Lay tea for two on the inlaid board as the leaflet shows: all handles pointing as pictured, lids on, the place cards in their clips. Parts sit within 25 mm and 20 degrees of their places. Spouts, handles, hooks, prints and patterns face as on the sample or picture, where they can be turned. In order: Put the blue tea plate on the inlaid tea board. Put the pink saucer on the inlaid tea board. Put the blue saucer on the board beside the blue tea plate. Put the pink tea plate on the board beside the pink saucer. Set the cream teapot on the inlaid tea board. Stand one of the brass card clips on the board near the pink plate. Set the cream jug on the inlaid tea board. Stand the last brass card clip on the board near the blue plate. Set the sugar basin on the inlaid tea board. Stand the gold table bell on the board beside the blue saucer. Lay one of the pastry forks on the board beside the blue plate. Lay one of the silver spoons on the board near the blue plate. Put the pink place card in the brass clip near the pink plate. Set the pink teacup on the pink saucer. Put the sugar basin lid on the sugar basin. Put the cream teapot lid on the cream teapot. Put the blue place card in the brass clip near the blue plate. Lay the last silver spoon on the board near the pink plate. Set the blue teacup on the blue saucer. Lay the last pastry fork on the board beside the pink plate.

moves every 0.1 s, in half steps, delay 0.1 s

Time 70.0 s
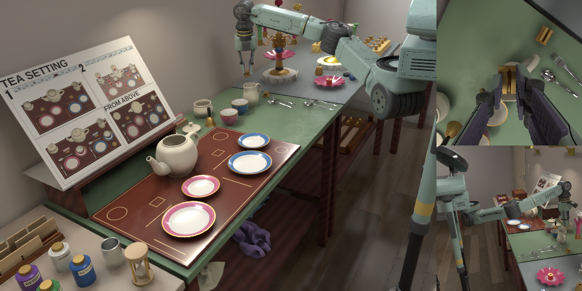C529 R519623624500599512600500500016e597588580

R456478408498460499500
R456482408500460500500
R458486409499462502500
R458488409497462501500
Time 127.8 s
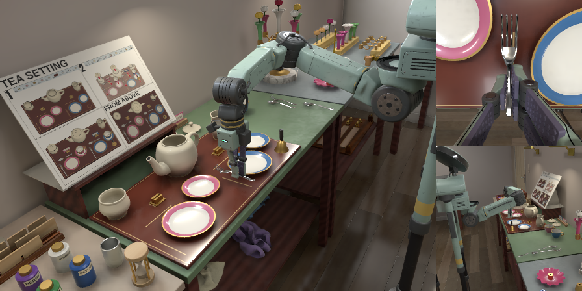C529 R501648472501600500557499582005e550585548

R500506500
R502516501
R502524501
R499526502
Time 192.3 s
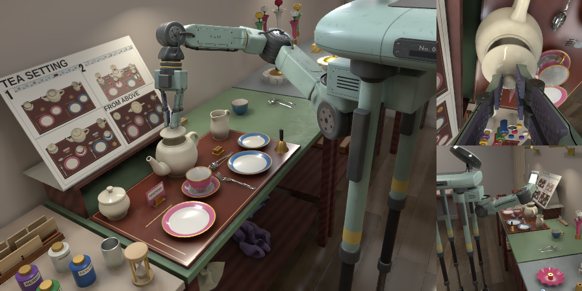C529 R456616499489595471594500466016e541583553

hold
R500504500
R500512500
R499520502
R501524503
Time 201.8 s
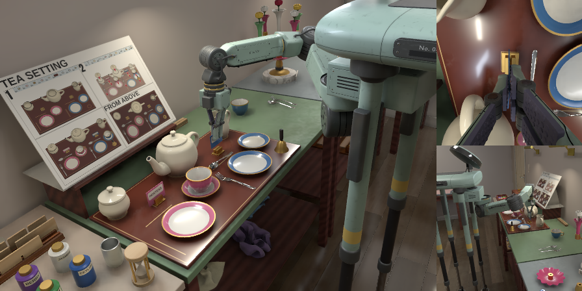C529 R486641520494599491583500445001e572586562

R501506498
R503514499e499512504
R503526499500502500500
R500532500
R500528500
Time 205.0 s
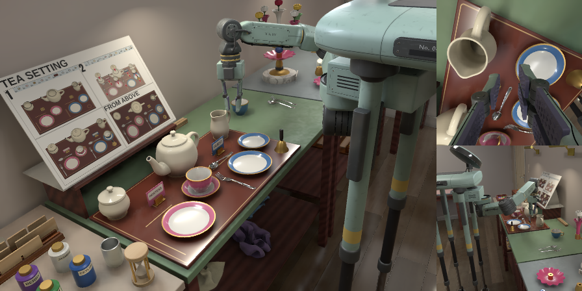C529 R504626543498599490598500482024e592587561

R556500582502462501500e552486482
R556504582502462501500e548488482
R558506583503462499500e540498485
R557508580501462498500e534490483
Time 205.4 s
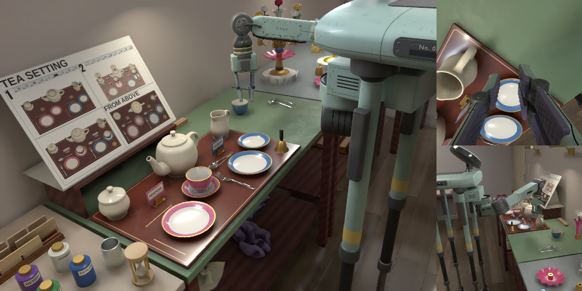C529 R516626560500600490599501510024e603585557

R557510580500462500500e531496486
R557510580502462501500e527506491
R557514580502462501500e523498490
R556516582503462499500e519496490
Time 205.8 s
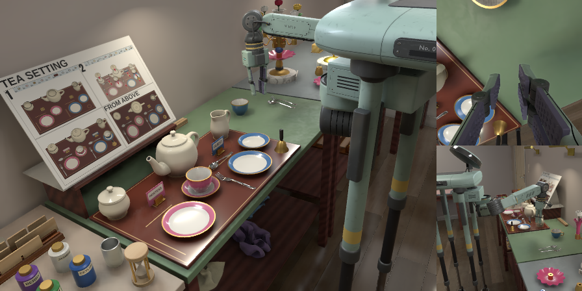C529 R528627577503600491593501537024e610585554

R556516577503462499500
R556520577502462501500
R554524577502462501500e510500495
R553530572503464499500e506496496
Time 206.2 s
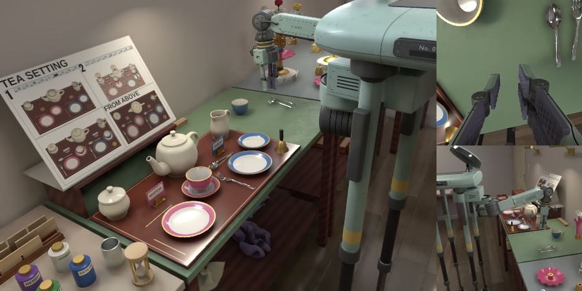C529 R540631594505600492579501561024e613587553

R550536569503466499500e506512500
R542548557502472501500
R533550543502480501500
R519542522
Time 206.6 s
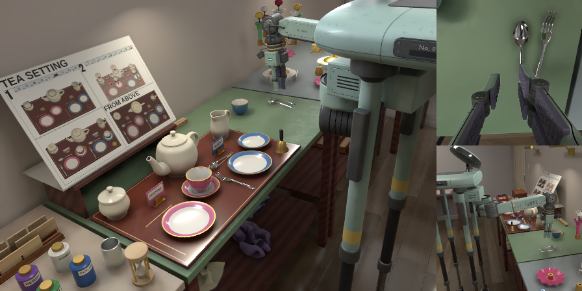C529 R551639609507600494562500578024e615590553

R510530508
R502516501
hold
hold
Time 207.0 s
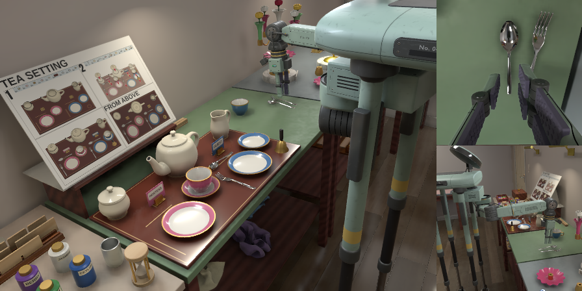C529 R554646612507600495559500581024e616593554

hold
R500506500500498500500
R500516500
R501530498
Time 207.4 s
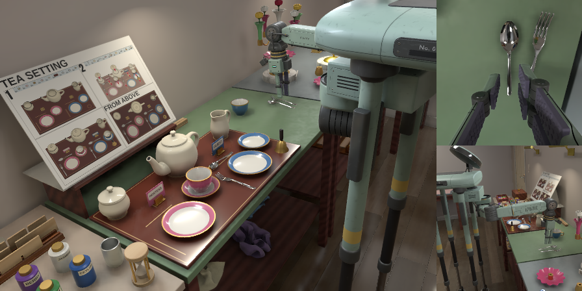C529 R554647612507600495558500581024e616593554

R503540499
R503538499
R501532498500498500500
R501524498
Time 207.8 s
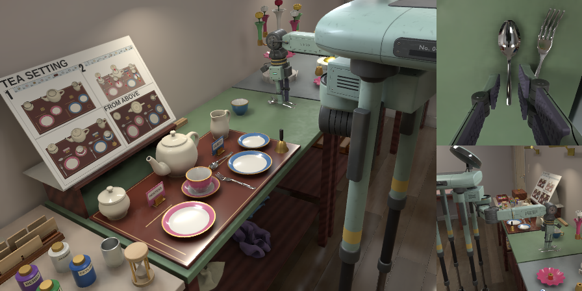C529 R554654612507600495558500581024e617597554

R500518500500500500500
R500510500
hold
hold
R500504500500500500476
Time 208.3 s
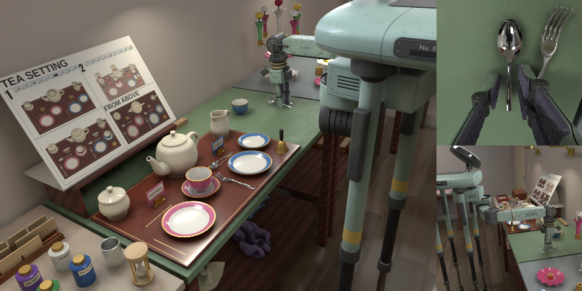C529 R554657611507600495558500582024e617598554

hold
hold
hold
hold
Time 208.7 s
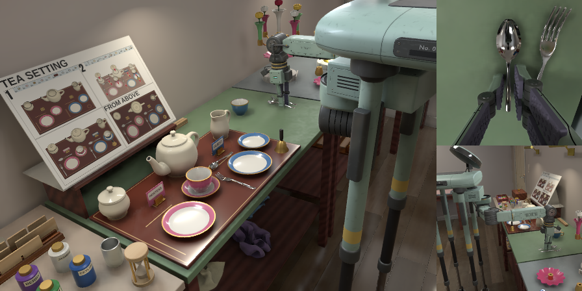C529 R555657612507600496558499581009e618598554

hold
hold
hold
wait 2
R500490500
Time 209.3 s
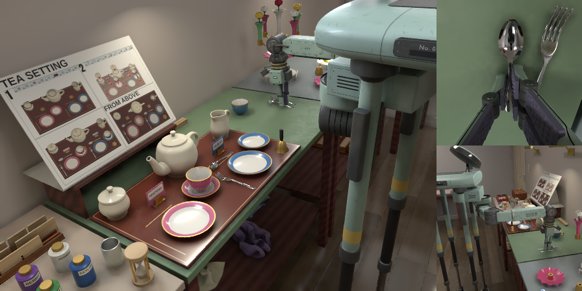C529 R555657611507600496558499582005e618598554

R499476497
R496454494500498500500
R491438486500494500500
R477430465498484499500
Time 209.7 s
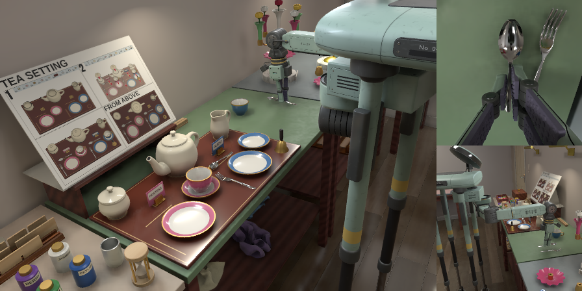C529 R554650611507600496557500582005e617596554

R463432445498476499500
R454440426500470500500
R448452418500468500500
R445464414498466499500
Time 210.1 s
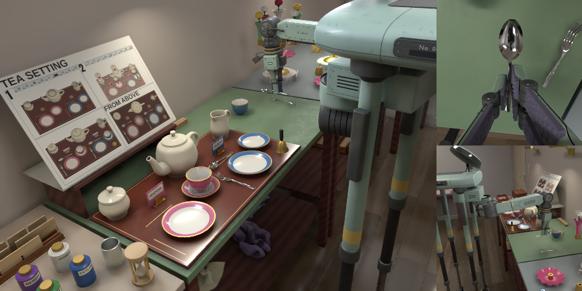C529 R546637598508600497541499591005e617588552

R440472410498464499500
R441480408497466501500
R440482406497466501500
R443486409500466500500
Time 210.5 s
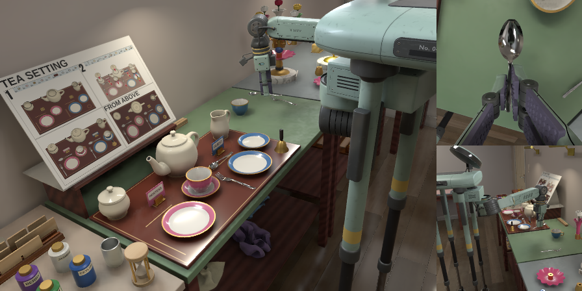C529 R533631579509600499516499599005e614584552

R440490410500466500500
R439494408497466501500
R438494405497466501500
R441494408498466499500
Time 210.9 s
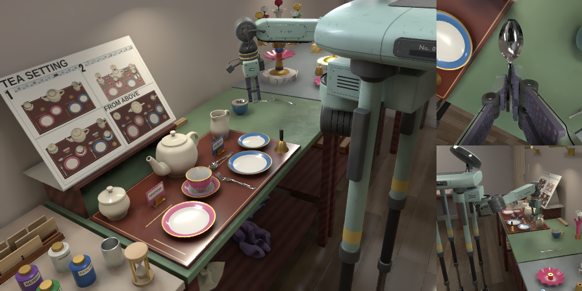C529 R521629559509600501491499600005e606581554

R439494408500466500500
R438494405499464502500
R442494407497466501500
R441494408497466501500
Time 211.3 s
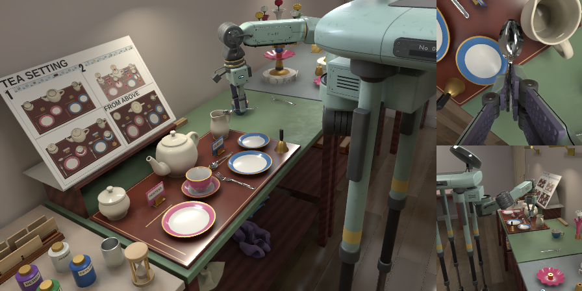C529 R508628539508600504466499594005e592578557

R437494407499466502500
R439494408500466500500
R440494406500464500500
R441494408497466501500
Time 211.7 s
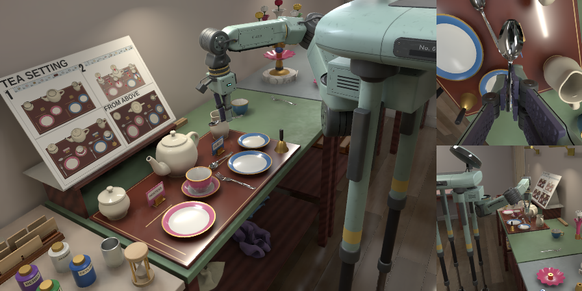C529 R495627519508600506443500582005e573575558

R441494408497466501500
R440496406499466502500
R439496408499468502500
R439494408499472502500e399502461
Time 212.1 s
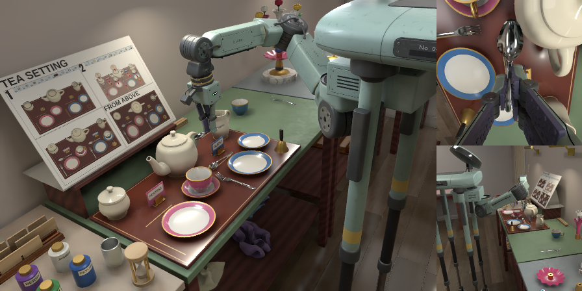C529 R482626500506600507425500566005e552573553

R441496408500478500500e391526460
R441500408e396526453
R441504408499496502500
R441506408
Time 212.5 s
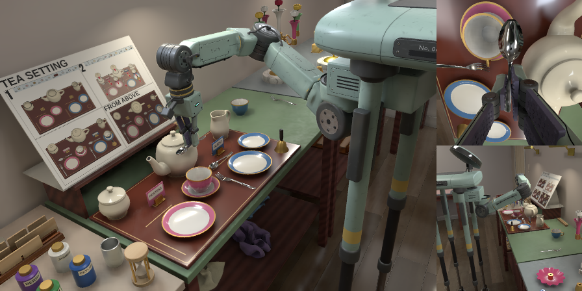C529 R470625480505600508417500555005e529576543

R441512408
R442520411
R442528411
R446542417
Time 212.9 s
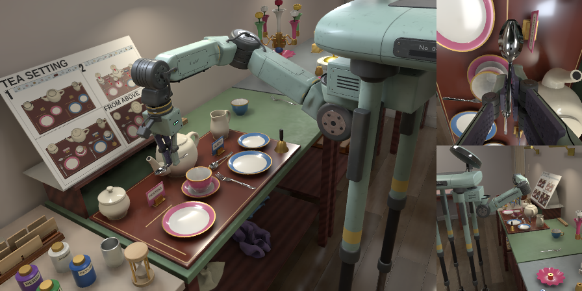C529 R457628460505600508416500555005e512576528

R450556425
R462568444
R474570466
R486554486
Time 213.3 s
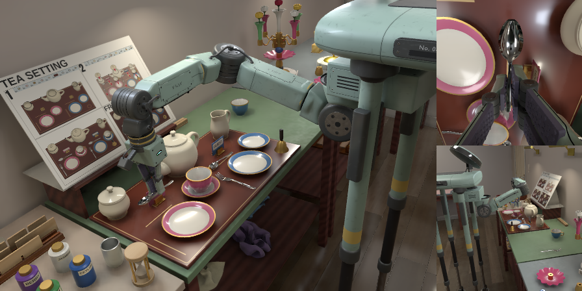C529 R448641446505600508416500555005e500581514

R495534496
R500516500
hold
hold
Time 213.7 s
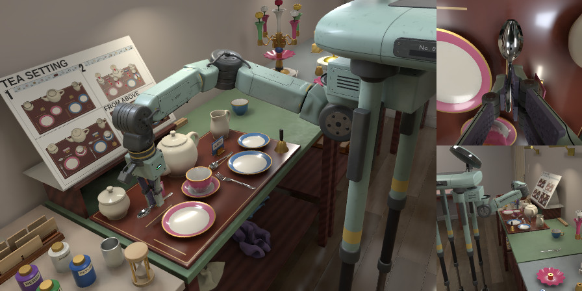C529 R447647445504600507416499555005e498585513

hold
R500508500
R500516500
R499526502
R499528502
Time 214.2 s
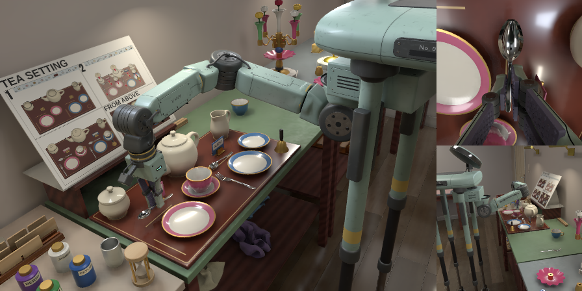C529 R447649445504600507416499555005e498586513

R502524501
R502518501
R500510500
R498504499500500500510
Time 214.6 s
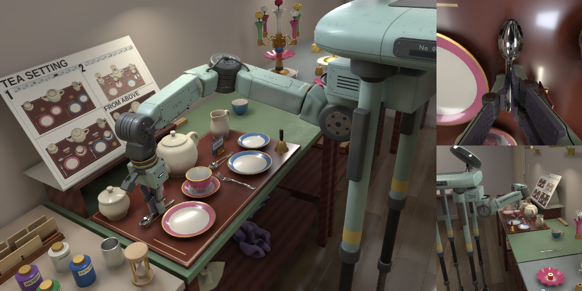C529 R447654445504600507416499555005e497589514

hold
R500500500
hold
hold
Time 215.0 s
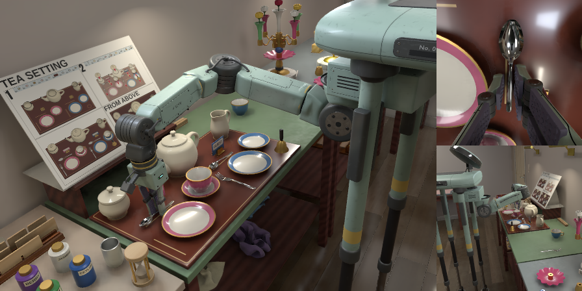C529 R447654445504600507416499555016e497589514

hold
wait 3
R500490500
R500476500
R501454503
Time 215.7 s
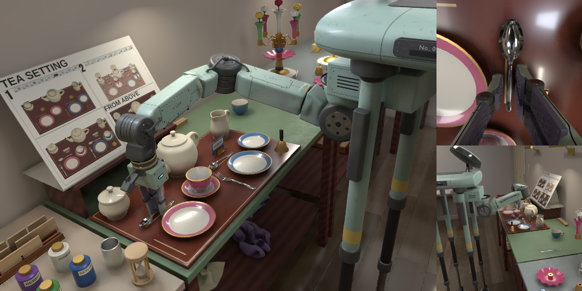C529 R447654445504600507416499555016e497588514

R508434507
R523422524
R538420540498500499540
R552432559498500499540
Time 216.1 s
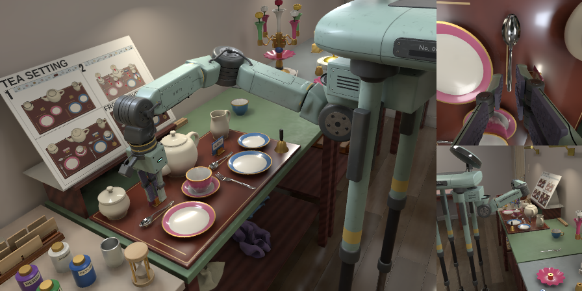C529 R449641447504600507416499555016e500582515

R565448570500498500540
R571466577500498500540
R574476580498498499540
R576484581498500499540
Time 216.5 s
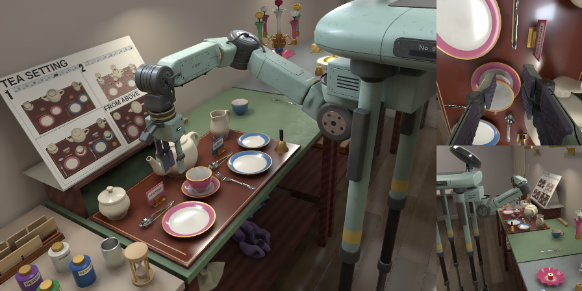C529 R462629461503600506416499554038e513576530

R575490583499500497540
R575496583499498497536
R573500584
R572500586
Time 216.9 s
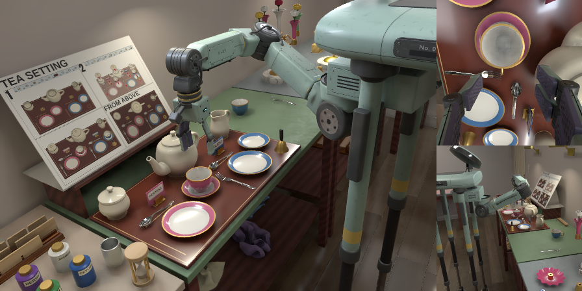C529 R477627478502600505416499553074e532576545

R567498588498500499500
R561498592498498499500e601538550
R559500598e604536541
R553500600e615506523
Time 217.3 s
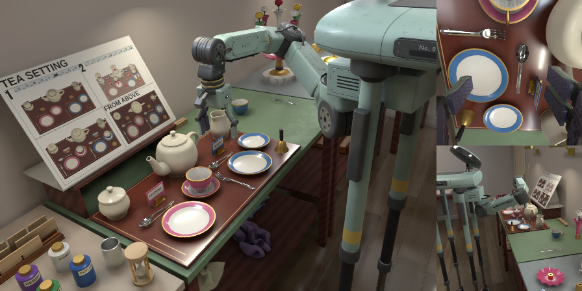C529 R492626497502600504415500553092e553581557

R548498602500498500500e615504514
R542498602e607500505
R537500604e598498497
R530498606500500500500e579508496
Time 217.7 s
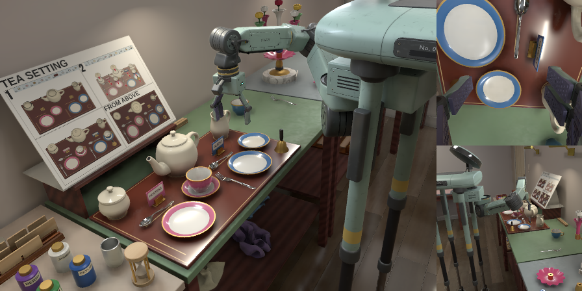C529 R502626518502600503414500552092e577584561

R524498608e569504493
R517498610500498500500e554494489
R513498610500498500500e544498491
R509498611
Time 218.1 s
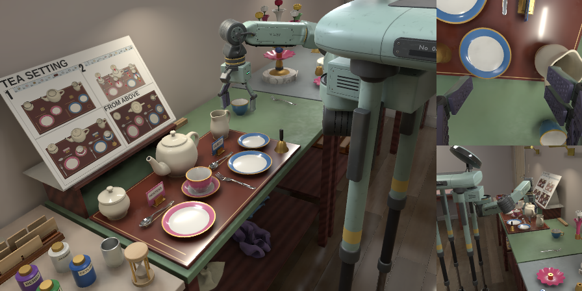C529 R508625541501600502414500551092e593584559

R503500608500500500500
R501500612500498500500e506492496
R500502610e500482494
R500504610501498503500e491498501
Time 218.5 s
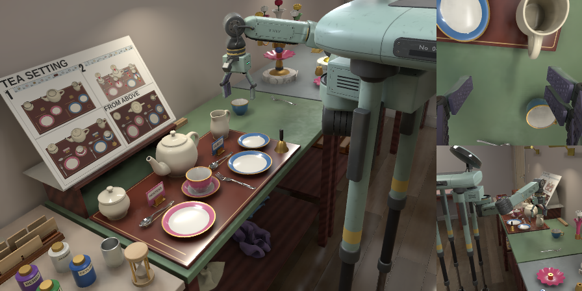C529 R509625564501600500414501550092e596585559

R498512611
R497522608
R498532604500500500500
R499544585
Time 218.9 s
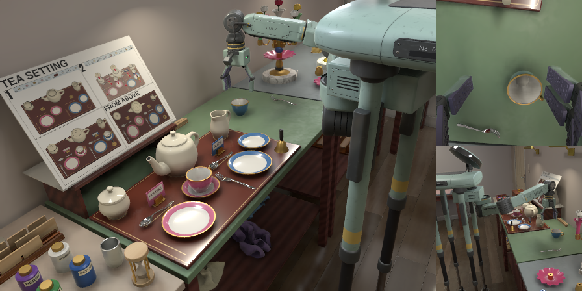C529 R509628587500600500413500549092e593587560

R498552561
R496546533
R497534514
R497518503
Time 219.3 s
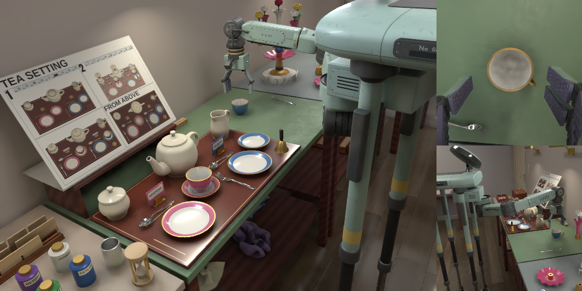C529 R510637601501600499413501549092e589592562

hold
hold
hold
R501504498500496500500
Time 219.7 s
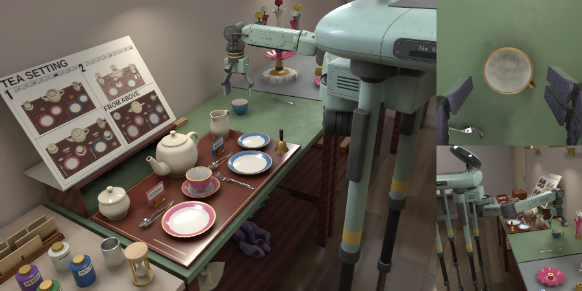C529 R509639602500600500413500549092e589593563

R501508498500492500500
R500518496500486500500
R500524496500482500500
R501526496500480500500
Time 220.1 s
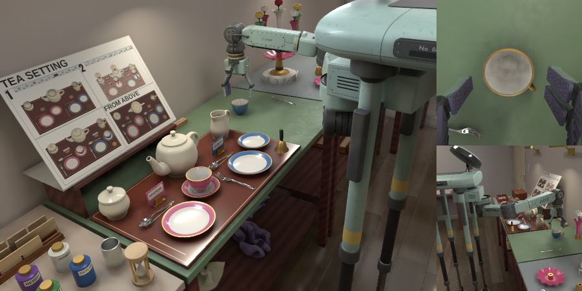C529 R509641601500600500410500544092e589594563

R501526498499482502500
R500526500
R500526500500496500500
R500524500
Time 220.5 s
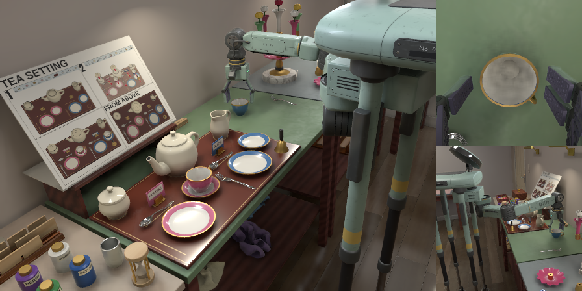C529 R509647601500600500406500534092e591598563

R500518500
R500508500
hold
hold
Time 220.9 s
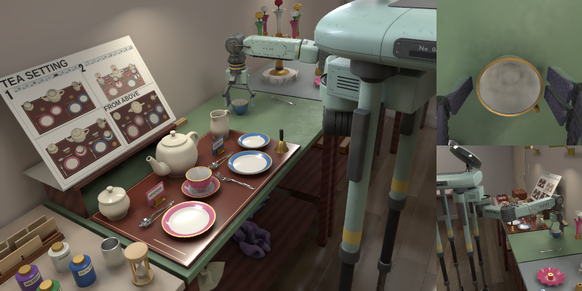C529 R509651601500600500406500533092e591599563

R500500500500500500473
hold
hold
hold
hold
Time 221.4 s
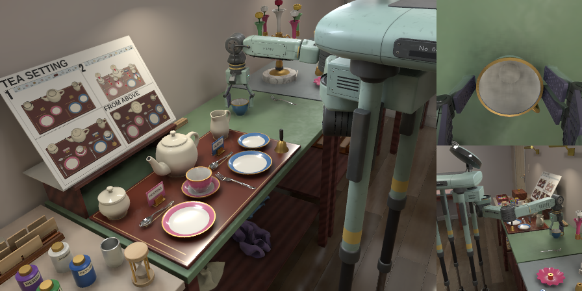C529 R509651601500600500406500533081e591599563

hold
hold
hold
R500500500500500500490
hold
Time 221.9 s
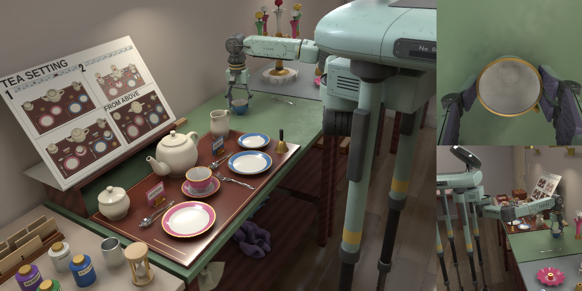C529 R509651601500600500406500533071e591599563

hold
hold
hold
R500490500
R499480497
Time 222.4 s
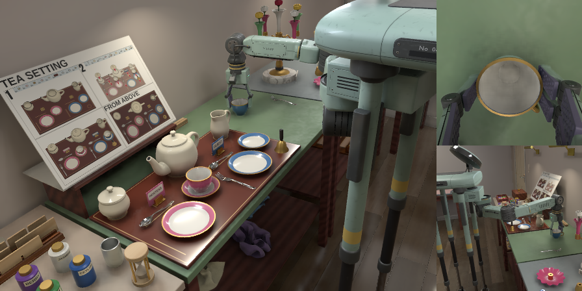C529 R509651601500600500406500533071e591599563

R501466487500504500500
R503458475500510500500
R505458455500522500500
R508466436500530500500
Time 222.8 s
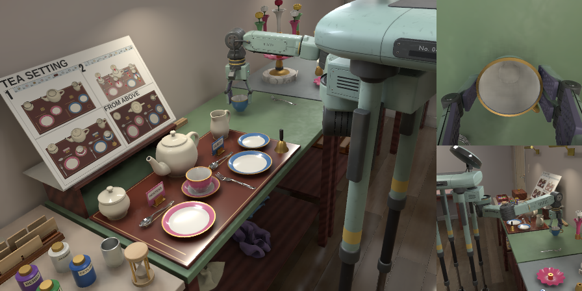C529 R510644598500600500407500536071e592596563

R508472424500534500500
R510478420498536499500
R509482416498536499500
R510486418498536499500
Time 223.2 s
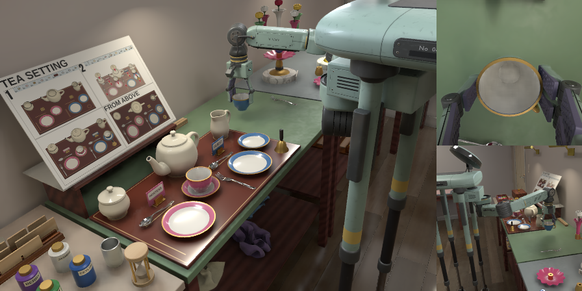C529 R511638583500600501418499557071e598591560

R510488418498536499500
R509488416497538501500
R509490416497536501500
R508492417498536499500
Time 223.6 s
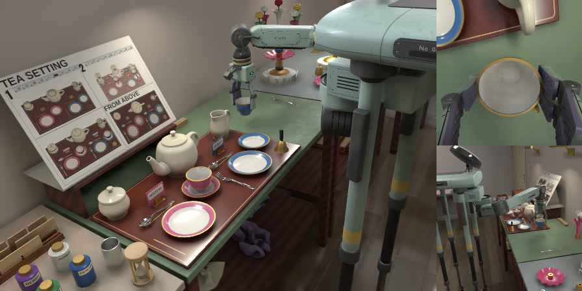C529 R513635566500600501436499577071e603586557

R508494417498536499500
R509494416497538501500
R510498418497536501500e505484491
R508504417498536499500e496506505
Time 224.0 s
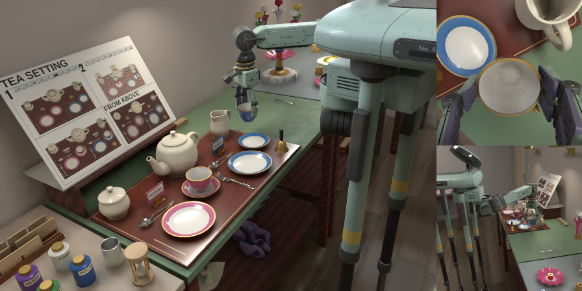C529 R515634548500600501459499591071e605580554

R507510428498528499500e495508507
R507516438498522499500e495500502
R504518461500512500500
R502520479500506500500
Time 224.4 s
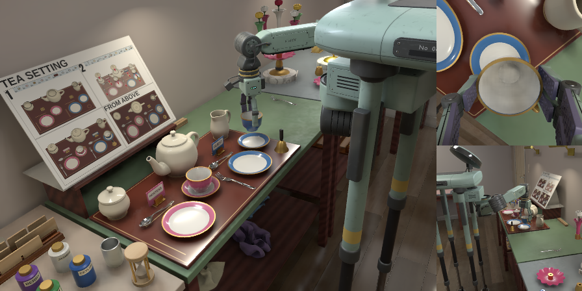C529 R517636532500600500480500598071e605580554

R500514494
hold
hold
hold
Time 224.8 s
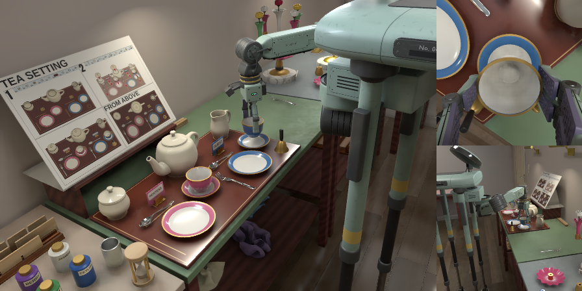C529 R517639530500600500482500598071e604580555

R499508502
R499518502
R498526499
R498530499
R500528500
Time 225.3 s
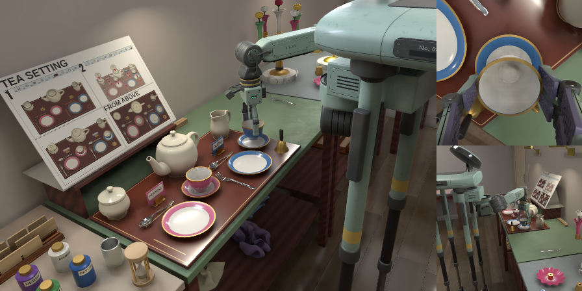C529 R517642530500600500482500598071e604581555

R500520500
R500510500
R500504500499500502514
hold
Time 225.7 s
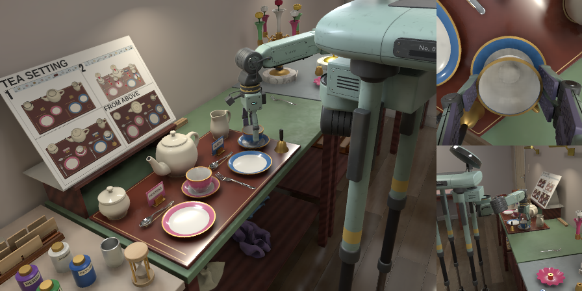C529 R517647530500600500482500598071e603583556

hold
hold
hold
hold
